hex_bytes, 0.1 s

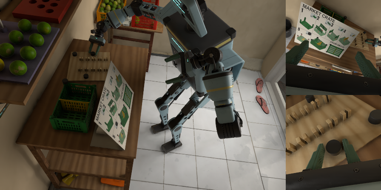R -268 1117 1303, -26 59 -77, -95 0 32, 43. L 185 701 731, -79 61 12, 0 -20 98, 110. Base. Camera 1145, 8 77 63, 100 -10 0

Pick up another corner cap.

800800800800800800F94800800800800800800000800800800
